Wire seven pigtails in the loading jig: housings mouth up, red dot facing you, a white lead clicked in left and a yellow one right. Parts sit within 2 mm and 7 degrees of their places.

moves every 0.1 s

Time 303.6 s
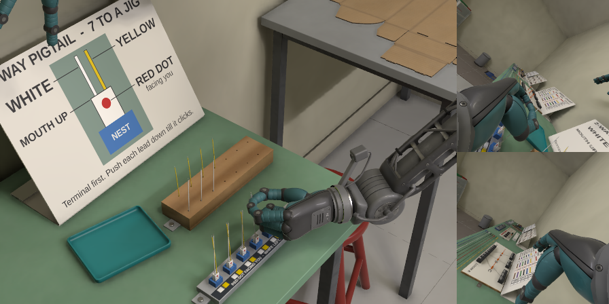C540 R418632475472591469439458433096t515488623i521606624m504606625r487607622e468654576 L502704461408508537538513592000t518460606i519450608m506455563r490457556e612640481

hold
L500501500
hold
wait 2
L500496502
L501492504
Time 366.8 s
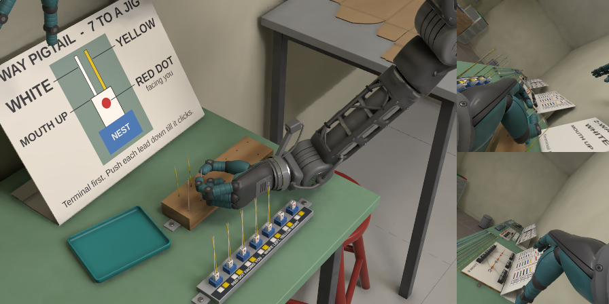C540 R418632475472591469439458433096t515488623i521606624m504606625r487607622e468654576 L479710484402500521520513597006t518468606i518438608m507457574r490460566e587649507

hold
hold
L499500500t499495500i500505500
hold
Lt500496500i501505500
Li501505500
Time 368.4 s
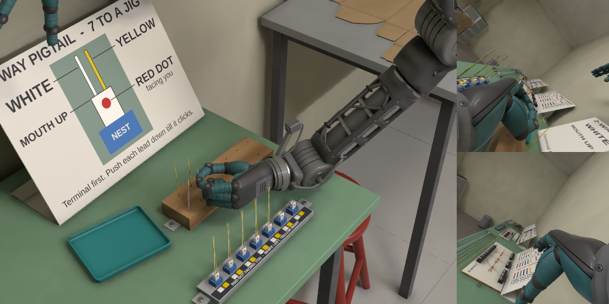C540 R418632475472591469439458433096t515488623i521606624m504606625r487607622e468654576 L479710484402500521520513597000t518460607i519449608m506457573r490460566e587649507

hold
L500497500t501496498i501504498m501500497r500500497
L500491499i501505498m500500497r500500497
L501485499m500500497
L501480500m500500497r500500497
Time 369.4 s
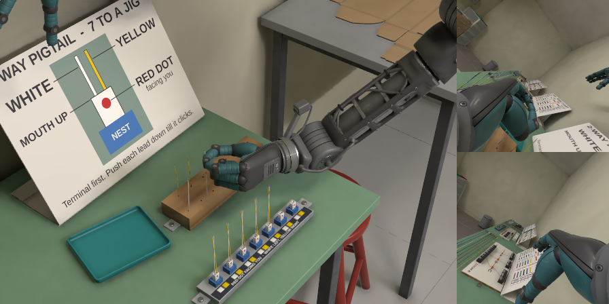C540 R418632475472591469439458433096t515488623i521606624m504606625r487607622e468654576 L484700485402500521521513597000t518460607i520450608m506457565r490459558e598644508

L540499515500503499500e534487479
L546500508499506498500e538484473
L549500498499508497500
L547499488498509497500
L545499480499509497500
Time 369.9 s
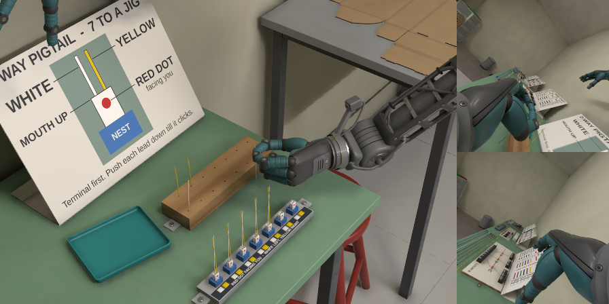C540 R418633475472591469439458433096t515488623i521606624m504606625r487607622e468654576 L506700487405505530531513594000t518460606i520450608m506456564r490458556e616636496

L532500477499507497500
L513502480499505498500
L499502488
L496501495
hold
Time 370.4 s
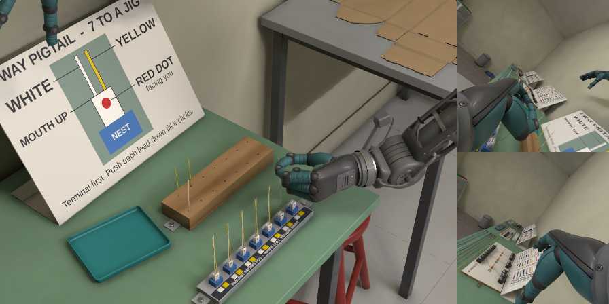C540 R418632475472591469439458433096t515488623i521606624m504606625r487607622e468654576 L514700479408508538538514591000t518460607i520450608m506456564r490458556e621632486

L500500500
hold
hold
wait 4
L501502496
L503504492
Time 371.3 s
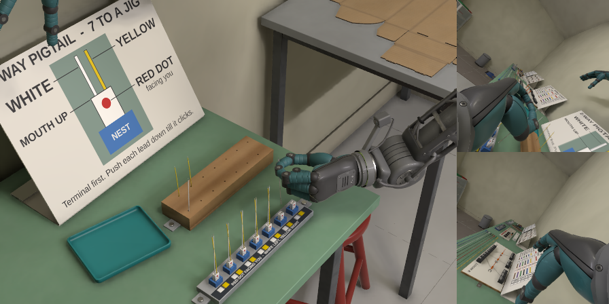C540 R418633475472591469439458433096t515488623i521606624m504606625r487607622e468654576 L514700479408508537538513591000t518460606i520450608m506456564r490458556e621632486

L503504492
L502504495
L500503498
L498503498
L497502499
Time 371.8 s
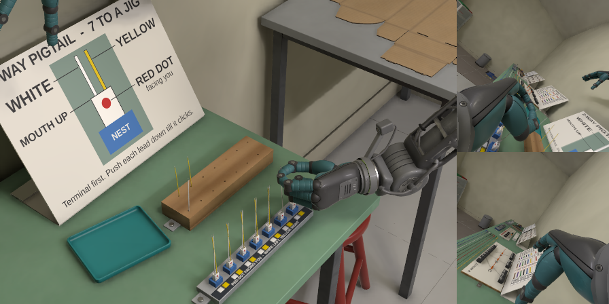C540 R418632475472591469439458433096t515488623i521606624m504606625r487607622e468654576 L514702476408508537538514591000t518460606i520450608m506456564r490458556e620633484

L496503499
hold
L498502500
L499502500
hold
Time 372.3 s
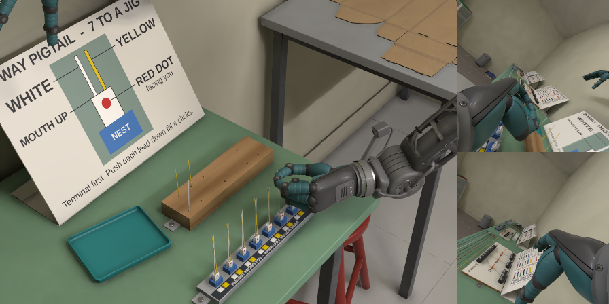C540 R418632475472591469439458433096t515488623i521606624m504606625r487607622e468654576 L513703476408508537538514591000t518460606i520450608m506456564r490458556e619634484

hold
Lt501495497i500503498
hold
Lm500500501r500500501
hold
hold
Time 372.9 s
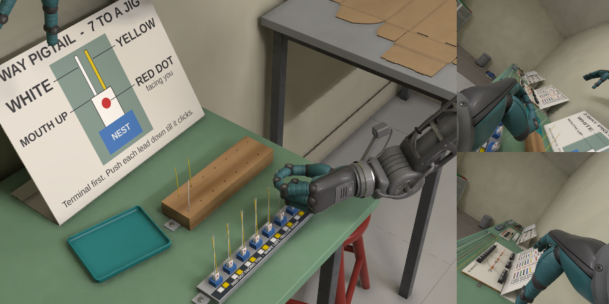C540 R418632475472591469439458433096t515488623i521606624m504606625r487607622e468654576 L513704476408508537538514591000t518460606i519450608m506456564r490458557e619635484

L500501500
L500503500
L501504500
L502503500
L502502500
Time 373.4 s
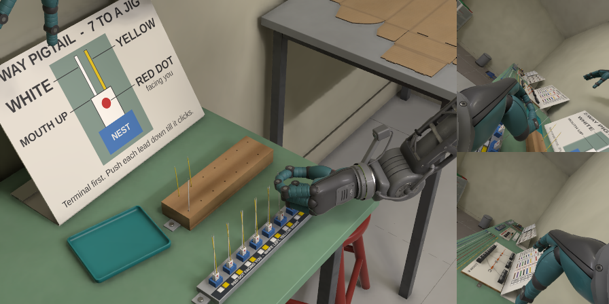C540 R418632475472591469439458433096t515488623i521606624m504606625r487607622e468654576 L514705476408508537538514591000t518460606i519450608m506456564r490458557e618635484

hold
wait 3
Lt500498499i500502499
Lt499500500i500501500
Lt500502500i500498500
Lt500505500i499496500
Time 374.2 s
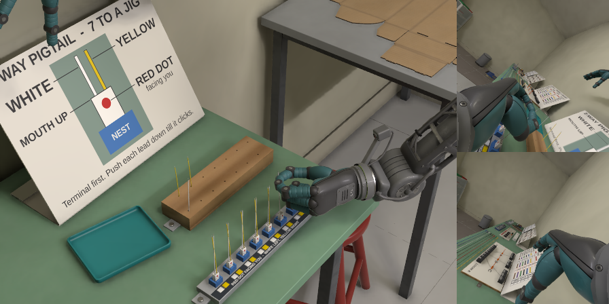C540 R418632475472591469439458433096t515488623i521606624m504606625r487607622e468654576 L514705476408508537538514591000t518461607i519450608m506456564r490458557e618635484

Lt500511500i498487500m500500502r500501502
Lt500507500i499489500r500501505
Lt500503500i499493500m500501507r500502506
Lm500501507r500501506
Lm500500506
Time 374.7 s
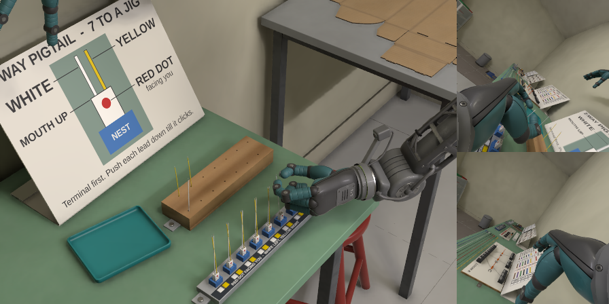C540 R418632475472591469439458433096t515488623i521606624m504606625r487607622e468654576 L514705476408508537538514591006t518468606i518438608m506457570r490460563e618635484

Lm500500502r500500503
L505500499m500499502
L514500497
L518501501501496502500
L513503510503491506500m500500501
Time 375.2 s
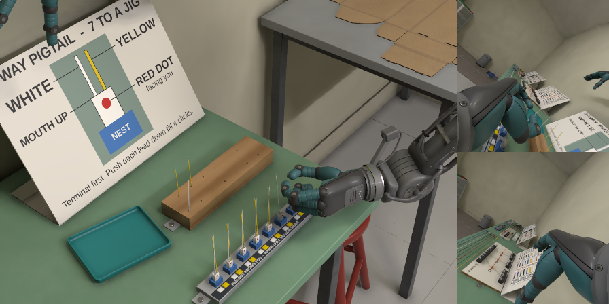C540 R418632475472591469439458433096t515488623i521606624m504606625r487607622e468654576 L518705475407507536537514592006t518468606i518438608m506456574r490460566e619634484

L505504525503490507500
L498505538
L490505542500498501500
L477505540
L463504532
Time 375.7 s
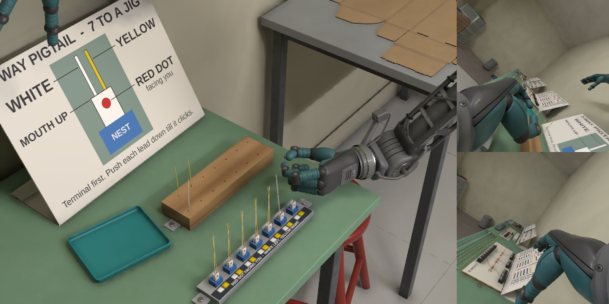C540 R418633475472591469439458433096t515488623i521606624m504606625r487607622e468654576 L516707492404501527527513595006t518468606i518438608m506456574r490460566e613638498

L455505522
L452505511500500500500
L450505500
L451505492
L454505485
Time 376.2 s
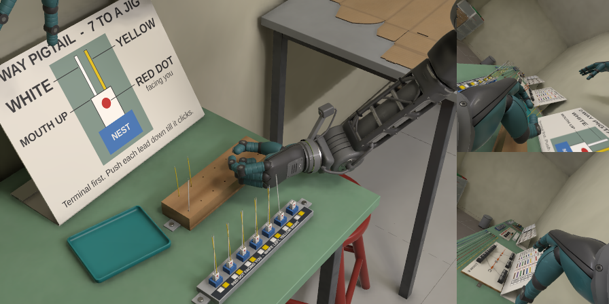C540 R418632475472591469439458433096t515488623i521606624m504606625r487607622e468654576 L492710497404500527527513595006t518468606i518438608m506456574r490460566e598646502

L461504486
L469502491
L477501498
L480500503
L485500504
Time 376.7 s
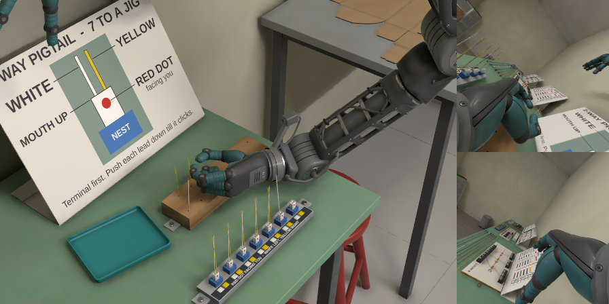C540 R418633475472591469439458433096t515488623i521606624m504606625r487607622e468654576 L476711493404500527527513595006t518468606i518438608m506456574r490460566e587651501

hold
hold
hold
hold
hold
Lt500495500i501505500
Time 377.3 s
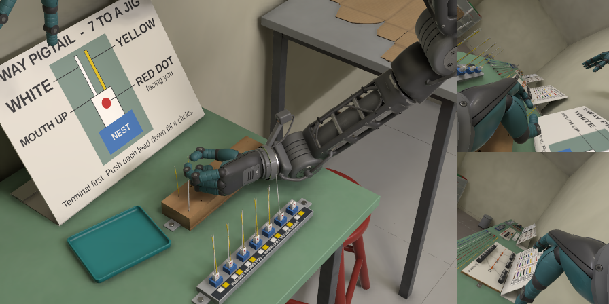C540 R418632475472591469439458433096t515488623i521606624m504606625r487607622e468654576 L474711494404500527527513595006t518468606i518438608m506456574r490460566e586651502

L499501500
Li501506500
Li501506500
Li501505500
Lt500503499i500501499
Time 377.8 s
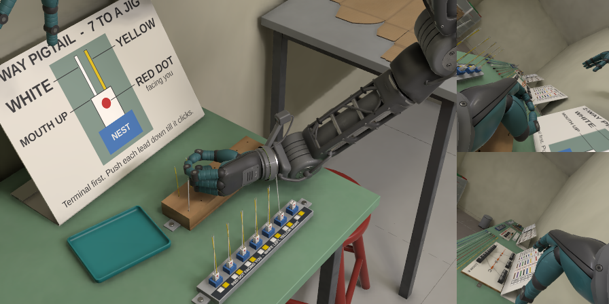C540 R418632475472591469439458433096t515488623i521606624m504606625r487607622e468654576 L474711494404500527527513595000t518463607i519446608m506456574r490460566e585651502

Lt500500499i500503498m500500499r500500499
Lt500497500i500502499m499500500r499500500
Li500503500m499500500r500500501
Lt500496501m500500501r500500501
Lt500496500
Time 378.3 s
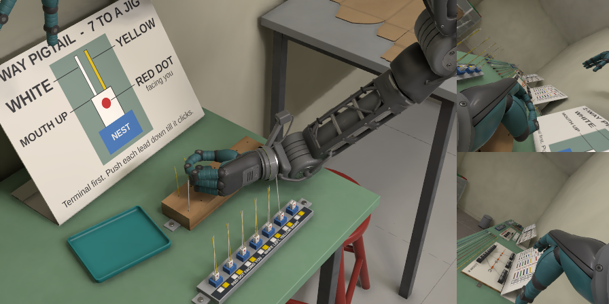C540 R418632475472591469439458433096t515488623i521606624m504606625r487607622e468654576 L474711494404500527527513595000t518461607i519448608m506457574r490460567e585651502

Lt500500499
Lt501497498i501504498m500500499r500500498
Lm500500497r500500497
Lt500497499r500500497
Lt500496498i500504498m500500497r500500497
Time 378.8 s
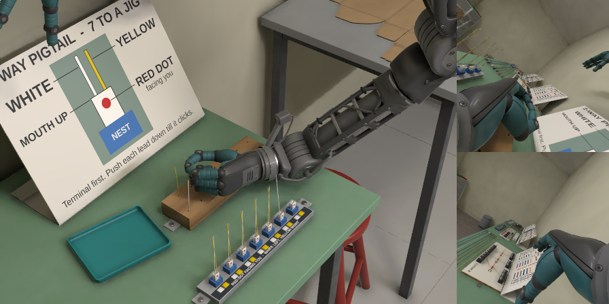C540 R418632475472591469439458433096t515488623i521606624m504606625r487607622e468654576 L474711494404500527527513595000t518460606i520449608m506457572r490460564e585651502

Lm500500497r500500497
Li501505497m500500497r500500497
Lt500495497m500500497r500500497
Lm500500497r500499497
hold
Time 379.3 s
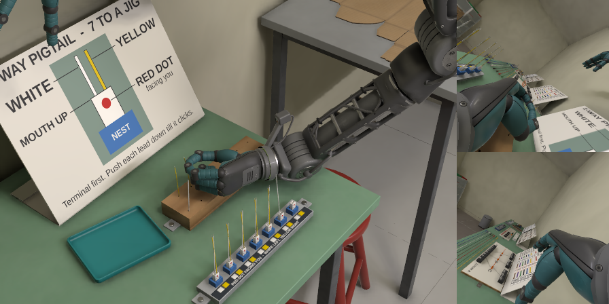C540 R418632475472591469439458433096t515488623i521606624m504606625r487607622e468654576 L474711494404500527527513595000t518460606i520450608m506457568r490460559e585651502

Lt500496498m500500497r500499498
hold
L500499500
L500494499m500499498r500499499
L501488499
L501481499
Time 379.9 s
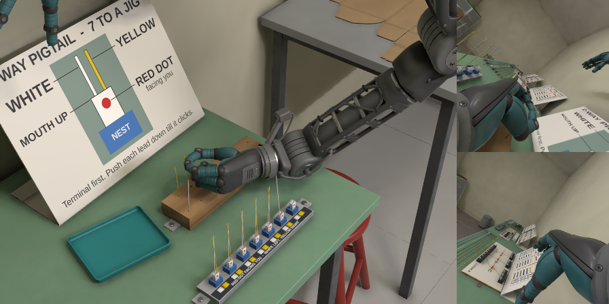C540 R418632475472591469439458433096t515488623i521606624m504606625r487607622e468654576 L474709494404500527527513595000t518460606i520450608m506456564r490458557e587651502

L502479500
L503480499
L508485499
L518492500
L528497503
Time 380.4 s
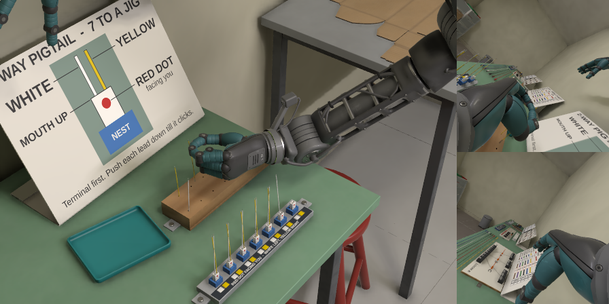C540 R418632475472591469439458433096t515488623i521606624m504606625r487607622e468654576 L477700494404501527527513595000t518460606i520450608m506456563r490458557e596647503

L537499509
L542499512
L546500512500501501500e527483501
L547500507500503501500e527483496
L546499498500504500500e528483488
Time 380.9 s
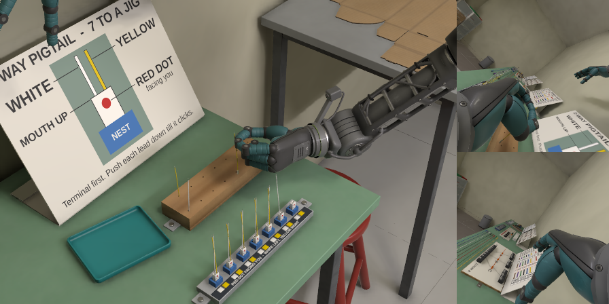C540 R418633475472591469439458433096t515488623i521606624m504606625r487607622e468654576 L499700498404500529529513595000t518460606i520450608m506456563r490458557e609639503

L545499490500504500500
L543500481500505500500
L538500474500505500500
L527499466499504500500
L514500463499504500500
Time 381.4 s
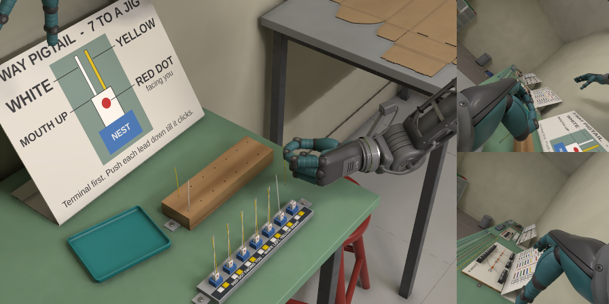C540 R418633475472591469439458433096t515488623i521606624m504606625r487607622e468654576 L519700488407501536536513592000t518460606i520450608m506456563r490458557e621632490

L499501470
L490502480
L490501492
hold
hold
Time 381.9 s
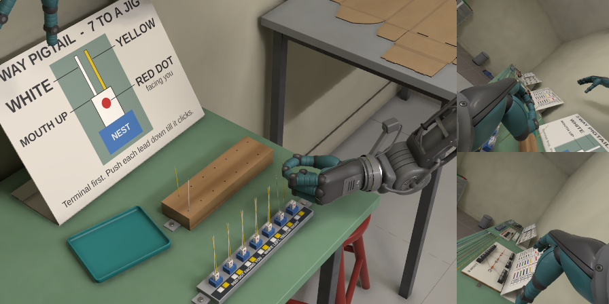C540 R418632475472591469439458433096t515488623i521606624m504606625r487607622e468654576 L517700479408501538538514591000t518460606i520450608m506456563r490458557e620633484

hold
hold
hold
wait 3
L498503496
L496506492
